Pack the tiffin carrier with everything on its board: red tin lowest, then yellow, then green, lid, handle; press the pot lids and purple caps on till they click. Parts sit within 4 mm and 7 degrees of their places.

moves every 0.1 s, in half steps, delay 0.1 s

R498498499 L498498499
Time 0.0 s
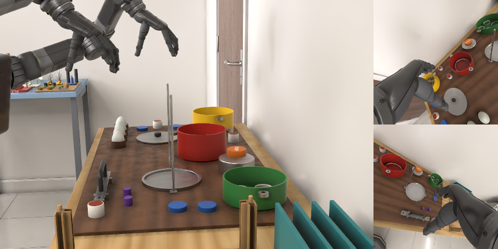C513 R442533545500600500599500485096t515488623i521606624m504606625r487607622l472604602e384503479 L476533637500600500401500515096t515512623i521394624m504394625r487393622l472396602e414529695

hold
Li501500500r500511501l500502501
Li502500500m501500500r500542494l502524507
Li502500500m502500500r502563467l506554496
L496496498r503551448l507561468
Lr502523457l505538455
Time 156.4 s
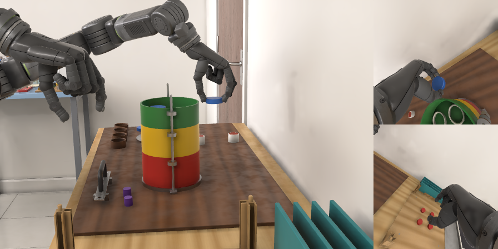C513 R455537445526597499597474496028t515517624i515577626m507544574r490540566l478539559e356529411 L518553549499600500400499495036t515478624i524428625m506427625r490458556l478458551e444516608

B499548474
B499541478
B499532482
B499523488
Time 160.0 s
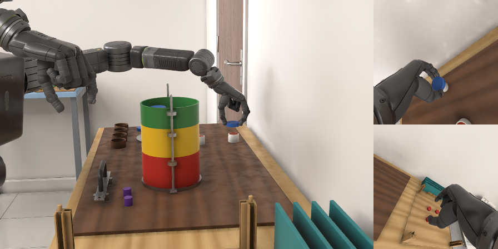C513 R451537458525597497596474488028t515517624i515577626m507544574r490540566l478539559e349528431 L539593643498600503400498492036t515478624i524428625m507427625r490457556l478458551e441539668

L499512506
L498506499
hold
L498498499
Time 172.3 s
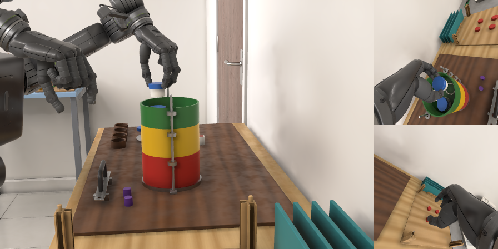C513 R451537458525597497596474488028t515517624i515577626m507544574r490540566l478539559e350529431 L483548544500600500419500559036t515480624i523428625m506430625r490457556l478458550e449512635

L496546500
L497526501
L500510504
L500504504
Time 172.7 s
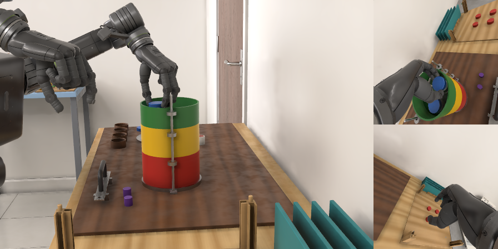C513 R450537457526597497596474488028t515517624i515577626m507544574r490540566l478539559e349529431 L482555543500600500419500559036t515480624i523428625m506430625r490457556l478458550e450515636

hold
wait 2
Lt500482496
hold
L500498504
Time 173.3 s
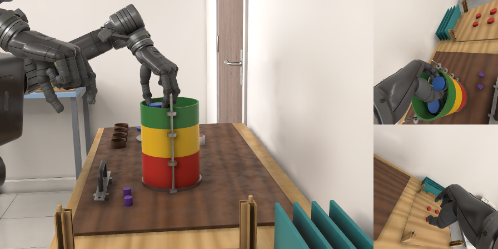C513 R451537457526597497596474488028t515517624i515577626m507544574r490540566l478539559e349529431 L482555543500600500419500559036t515480624i523428625m506430625r490457556l478458550e451516636

L499498506
hold
hold
hold
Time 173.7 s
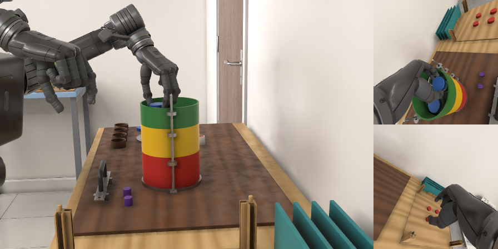C513 R451537458526597497596474488028t515517624i515577626m507544574r490540566l478539559e349528431 L482555544500600500419500559036t514480624i523428625m506430625r490457556l478458550e450516637

L501506503503502504500
L502516501506502505500
L502522501t503482496m501508497
L499520502
L498514504
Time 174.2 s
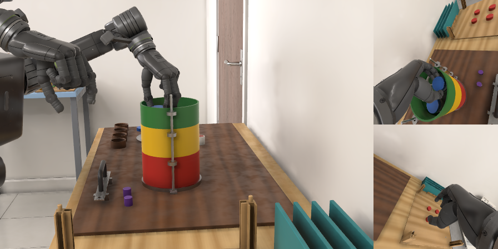C513 R451537457526597497596474488028t515517624i515577626m507544574r490540566l478539559e349529431 L483559544498600503420496560036t514480624i523429625m506430625r490457556l478458550e451517636

hold
hold
hold
Lt501491498i499505499m500504499
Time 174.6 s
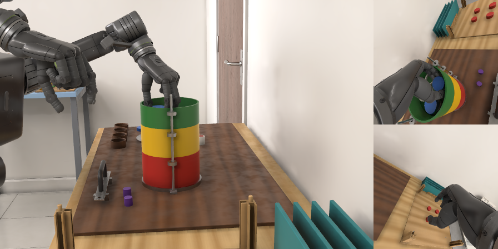C513 R451537458526597497596474488028t515517624i515577626m507544574r490540566l478539559e349528431 L483560544498600503420497560036t515480624i523429625m507430625r490457556l478458550e452518636

Lt499500500i500501500m500501500
L498500504t500501500i500499500m500499500
Lt500501500i500498500m500498500
Lt500501500i500497500m500497500
hold
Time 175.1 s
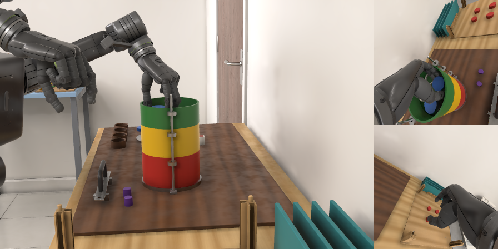C513 R451537458526597497596474488028t515517624i515577626m507544574r490540566l478539559e349528431 L483561544498600503420497560041t515483624i523426626m507427625r490457556l478458550e452518636

L499488502t500501500
L499468502t500499500i500499500m500498500r500501502l500501501
L500446500r500502506l501502505e491474491
L500428500r500501504l500501504e488466489
L499424502r500503504l500500504
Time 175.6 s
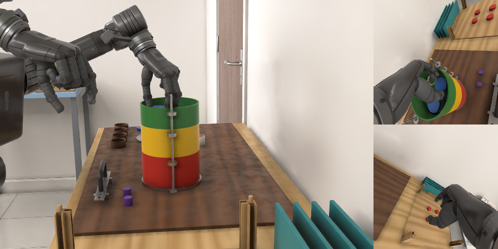C513 R451537458525597497596474488028t515517624i515577626m507544574r490540566l478539559e349529431 L483551544498600503420497559042t515482624i524425626m507425625r490459560l478460554e450513635

L496432503m499500500r500502504l501501504
L498456504l501501504
L499478502l501501503
Lr500500502
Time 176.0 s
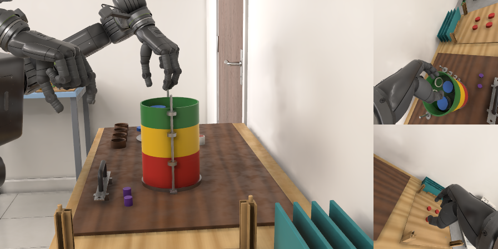C513 R451537457526597497596474488028t515517624i515577626m507544574r490540566l478539559e349528431 L483542544498600503420497560042t515482624i524425626m506425625r490461564l479461559e449510633

hold
L498498504r500499501
Lr500499501 B500499501
B501494509
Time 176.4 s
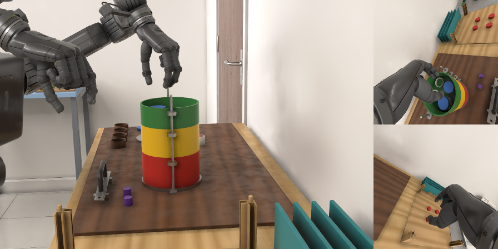C513 R451537458526597497596474489028t515517624i515577626m507544574r490540566l478539559e350528431 L483542544498600503420497559042t515482624i524425626m506425625r490460566l479461559e449510633

B503485524
B505474540
B507465554
B509459563
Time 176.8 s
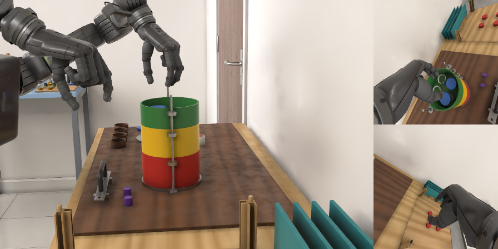C513 R464537460526597500597474502028t515517624i515577626m507544574r490540566l478539559e364528422 L484542550498600502412497548042t515482624i524425626m506425625r490460566l479461559e440510633

B510457567
B510458566
B509462562
B507468551
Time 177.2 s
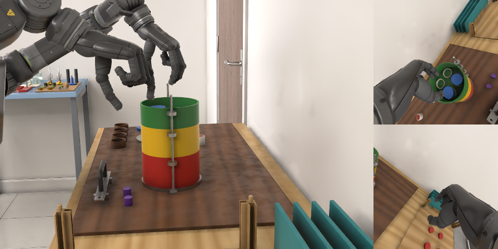C513 R480537465525597505595474518028t515517624i515577626m507544574r490540566l478539559e392528409 L485542556497600502405497532042t515482624i524425626m506425625r490460566l479461559e425510632

B505477537
B503486522
hold
hold
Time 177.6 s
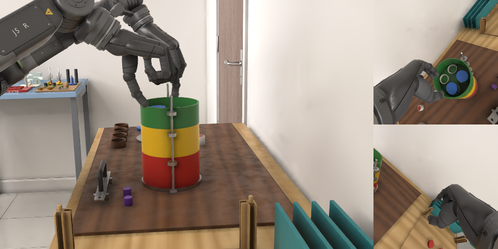C513 R487537468525597507593474525028t515517624i515577626m507544574r490540566l478539559e404528406 L485542560497600502403497525042t515482624i524425626m506425625r490460566l479461559e419510631

hold
hold
hold
hold
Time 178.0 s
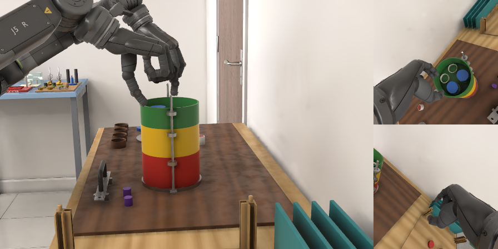C513 R487537468525597507593474525028t515517624i515577626m507544574r490540566l478539559e403528406 L485542560497600502403497525042t515482624i524425626m506425625r490460566l479461559e419510631

hold
hold
L480500512500502500500t500502500i500498500m500498500
L460504524500504500500t500504500i500496500m500496500
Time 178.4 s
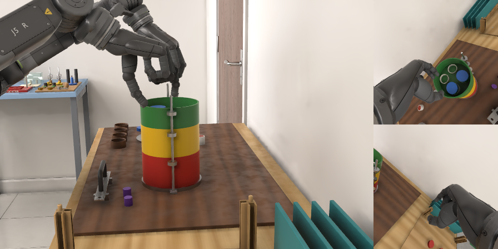C513 R487537468525597507593474525028t515517624i515577626m507544574r490540566l478539559e403528406 L483542561497600502403496526043t515482624i524424626m506424625r490460566l479461559e419510631

L438508544498506499500
L422512563498508499500t500502500
L424520580498510499500
L436528591500512500500e428538582
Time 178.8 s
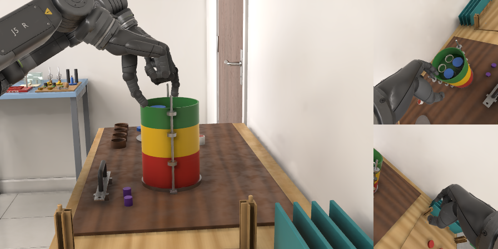C513 R487537469525597507593474525028t515517624i515577626m507544574r490540566l478539559e403528406 L470545572498600501405498531049t515486624i524421626m506421625r490460566l479461559e408515646

L458536598500512500500e426546576
L474540601500510500500e429552567
L484542603499510502500e432554557
L488544604499510502500
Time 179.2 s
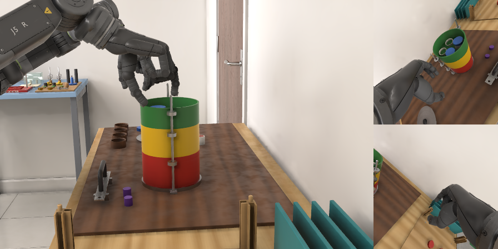C513 R487537469525597507593474525028t515517624i515577626m507544574r490540566l478539559e403528406 L463553593498600501408498538050t515486624i524421626m506421625r490460566l479461559e393525661

L492544606500510500500
L492544606500510500500
L492542605500510500500
L492542606501508498500
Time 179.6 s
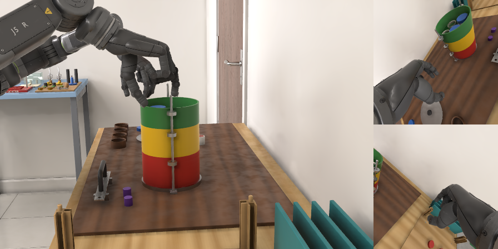C513 R487537469525597507593474525028t515517624i515577626m507544574r490540566l478539559e403528406 L462563615498600501411498545050t515486624i524421626m506421625r490460566l479461559e380536668

L491542604501508498500
L491542604500510500500
L492542605500510500500
L493542603501510498500
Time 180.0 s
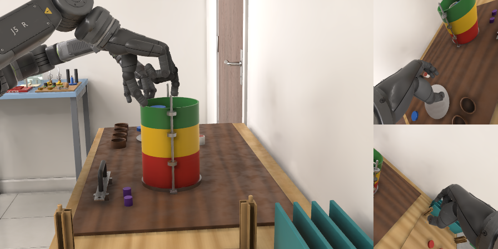C513 R487537469525597507593474525028t515517624i515577626m507544574r490540566l478539559e403528406 L461573639499600500414499551050t515486624i524421626m506421625r490460566l479461559e369542671

L493544603501510498500
L492542602500510500500
L492542605500510500500
L492542605501510498500
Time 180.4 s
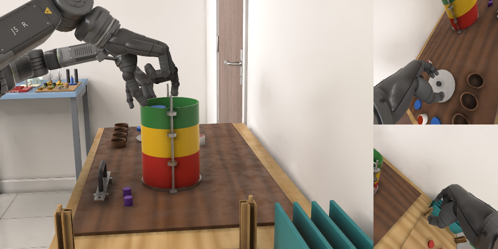C513 R487537469525597507593474525028t515517624i515577626m507544574r490540566l478539559e403528406 L459581658499600500417499556050t515486624i524421626m506421625r490460566l479461559e366544671

L492542602501510498500
L492542602500510500500
L493544600500510500500e535498498
L494546594501510498500e541498495
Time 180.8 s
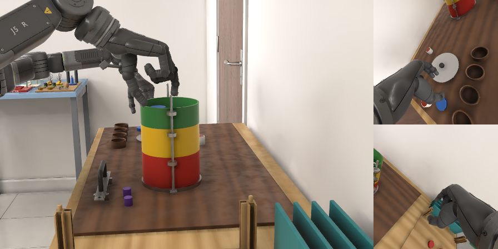C513 R487537469525597507593474525028t515517624i515577626m507544574r490540566l478539559e403528406 L458591679499600499421500562050t515486624i524421626m506421625r490460566l479461559e370545671

L495538570501508498500
L496532538
L497520514
L498508504
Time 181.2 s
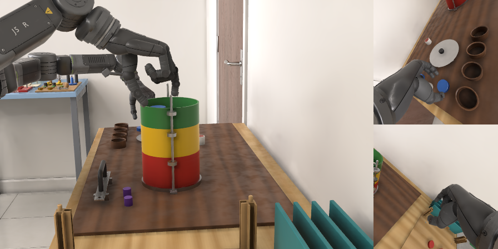C513 R487537469525597506593474525028t515517624i515577626m507544574r490540566l478539559e403528406 L458598689500600499424501565050t515486624i524421626m506421625r490460566l479461559e375546670

hold
hold
L498496499
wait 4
L499496497
L500496496
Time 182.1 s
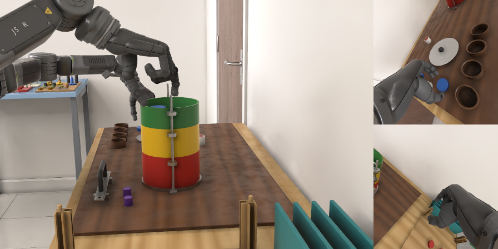C513 R487537469525597506593474525028t515517624i515577626m507544574r490540566l478539559e403528406 L458599689500600499424500565050t515486624i524421626m506421625r490460566l479461559e375546670

hold
hold
hold
L499512497503500499500
L499528497
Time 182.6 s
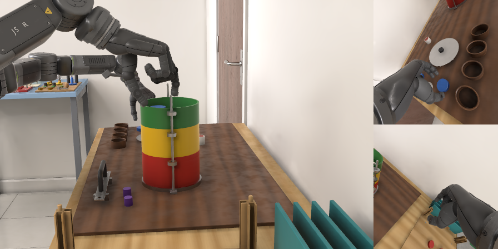C513 R487537469525597506593474525028t515517624i515577626m507544574r490540566l478539559e403528406 L458599689500600500424500565050t515486624i524421626m506421625r490460566l479461559e375546670

L497536496
L499534497
L499520497
hold
